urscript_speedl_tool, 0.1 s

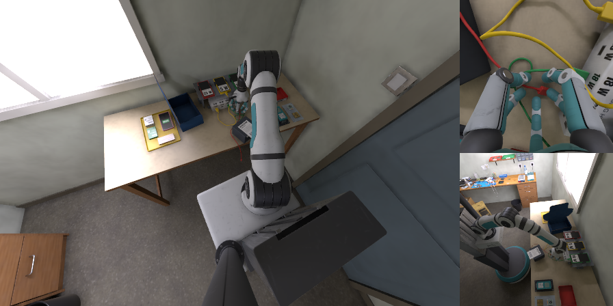R 61 781 741, -7 99 -12, 27 14 95, 40, tips 0 -28 147, 27 -8 147, 16 22 147, -16 22 147, -27 -9 147. Base. Camera 1666, 0 89 46, 100 0 0

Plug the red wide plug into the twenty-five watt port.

speedl(in_tool([0.007, -0.003, -0.013, 0.10, -0.09, -0.23]), a=5)
rq_move(182)
set_thumb([0.000, -0.013, -0.004])
set_index([0.000, 0.000, 0.000])
set_middle([0.000, 0.000, 0.000])
set_ring([0.000, 0.000, 0.000])
set_little([0.000, 0.000, 0.000])
set_base([0.000, 0.000, 0.00])
